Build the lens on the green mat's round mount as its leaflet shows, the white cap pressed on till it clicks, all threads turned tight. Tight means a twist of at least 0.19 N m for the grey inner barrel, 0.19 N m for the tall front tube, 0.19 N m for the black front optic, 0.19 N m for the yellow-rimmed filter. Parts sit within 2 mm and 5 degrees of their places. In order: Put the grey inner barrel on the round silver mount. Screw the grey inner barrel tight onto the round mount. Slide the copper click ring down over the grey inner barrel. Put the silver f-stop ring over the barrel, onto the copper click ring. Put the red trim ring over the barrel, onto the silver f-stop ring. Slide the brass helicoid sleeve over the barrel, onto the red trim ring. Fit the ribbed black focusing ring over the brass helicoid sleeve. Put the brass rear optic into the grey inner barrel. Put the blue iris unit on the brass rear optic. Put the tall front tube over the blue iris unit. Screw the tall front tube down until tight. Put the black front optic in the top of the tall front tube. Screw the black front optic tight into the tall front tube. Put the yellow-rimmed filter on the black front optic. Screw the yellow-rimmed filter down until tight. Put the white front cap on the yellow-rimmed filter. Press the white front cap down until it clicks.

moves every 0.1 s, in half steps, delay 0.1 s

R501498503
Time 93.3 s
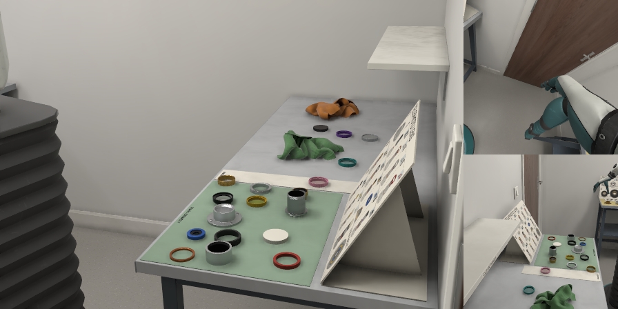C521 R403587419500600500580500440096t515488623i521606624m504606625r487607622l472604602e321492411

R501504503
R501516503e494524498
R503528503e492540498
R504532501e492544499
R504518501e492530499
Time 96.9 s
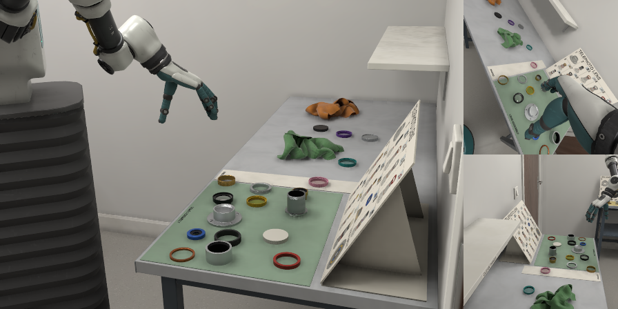C521 R472594563500600500596500527096t515488623i521606624m504606625r487607622l472604602e429499492

hold
hold
hold
hold
R499498502i501500500r500494501l500499500
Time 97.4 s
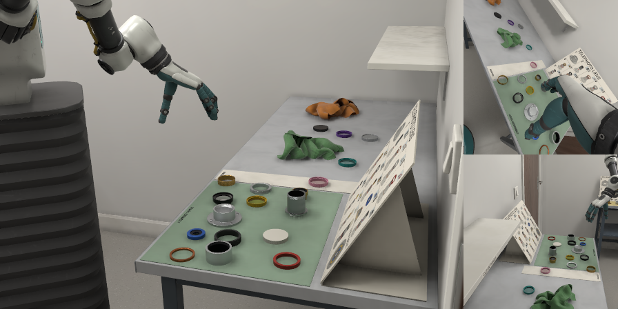C521 R472594563500600500596500527096t515488623i521606624m504606625r487607622l472604602e429498492

Ri502500500m501500500r500467498l502482507
Rm502500500r502438474l505451500
Ri502500500m502500500r502445453l507438474
Rr503469452l505456455
Rl503484459
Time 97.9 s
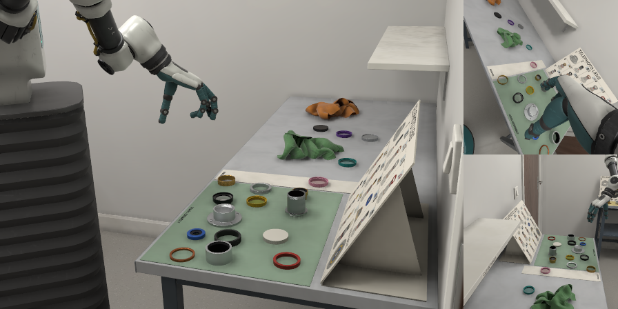C521 R472594562500600500596500527096t515488623i523605624m506606625r489547598l476555602e429498492

Rl500499479
hold
Rr501500498l501500498
R501496503r501500498
R506494500501500498500r500500498
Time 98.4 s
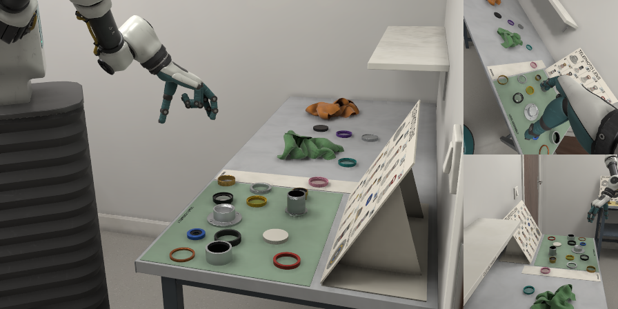C521 R472594562500600500596500527096t515488623i524605624m506606625r490539569l479539560e429498492

R511492497501500496500r500500498
R517488493502500494500
R524486491502498492500
R529484488503498490500r500501499
R532482485504498489500
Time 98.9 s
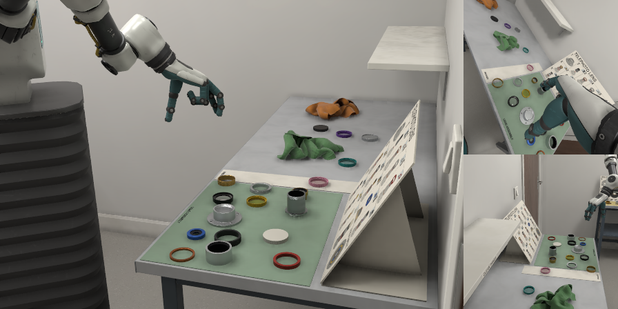C521 R477591560504600502596495528096t515488623i524605624m506606625r490539567l479539560e426501489

R535480482502498486500
R538478479502500486500
R542478474503500484500
R544478468504500482500
R545478464504500482500
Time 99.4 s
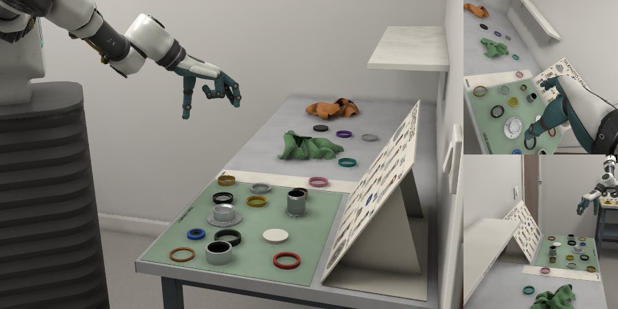C521 R488586554517598505594482528096t515488623i524605624m506606625r490540566l479539560e420510481

R544478460502500482500
R545482458502500482500
R544486455502502482500
R542490453500502481500
R541494450500502479500
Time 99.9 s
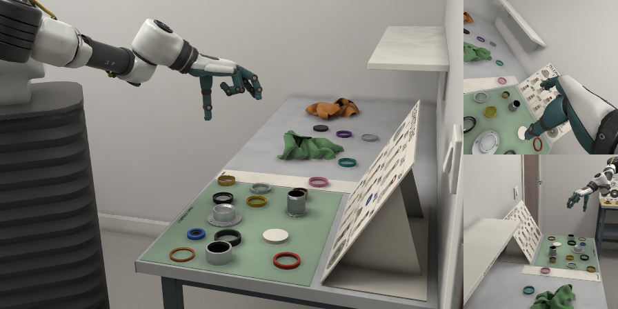C521 R500582542533594507590467527096t515488623i524605624m506606625r490540566l479539560e410528473

R539500451500504481500
R536506455500504481500e472594508
R535512457497504482500e474596517
R534518460497504484500
R529526467496504486500
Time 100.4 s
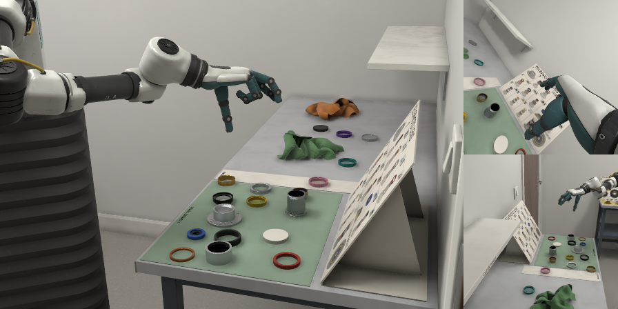C521 R511584529548588505584453525096t515488623i524605624m506606625r490540566l479539560e401553474

R527532475498504487500
R527536481498504487500
R525540489497504489500
R523544499497502491500
R522546509496502492500
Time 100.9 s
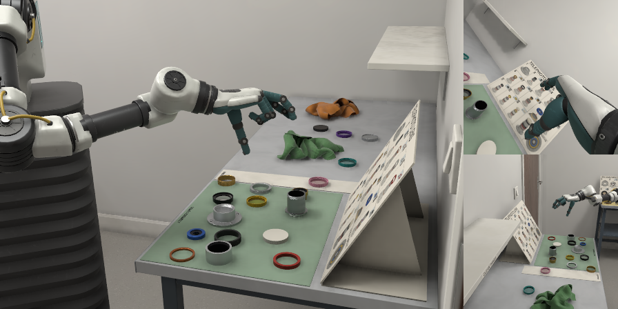C521 R518593523557582502580444524096t515488623i524605624m506606625r490540566l479539560e398578485

R520544517496502492500
R519544525497500495500
R517544531497498495500
R517542539497498495500
R516538543497498497500
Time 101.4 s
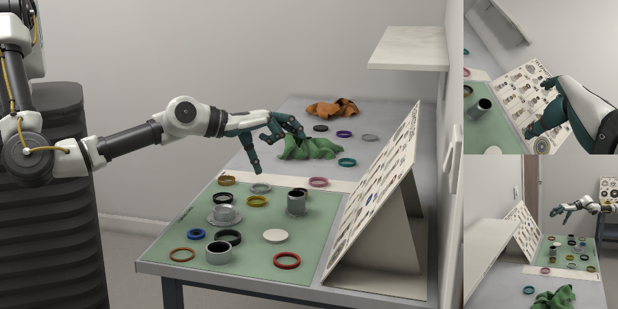C521 R524606528561579500576441526096t515488623i524605624m506606625r490540566l479539560e399596504

R514534547497498497500
R512530548497496497500
R511526550
R510520547499496497500
R507518544499496497500
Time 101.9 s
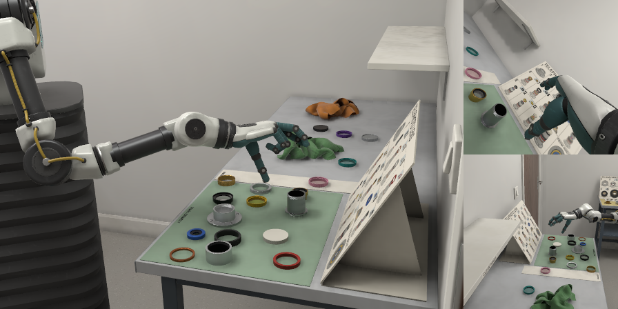C521 R528615541563578499574440529096t515488623i524605624m506606625r490540566l479539560e401605522

R506514540
R505510535498498499500
R503506530498496499500
R501504523
R501500515
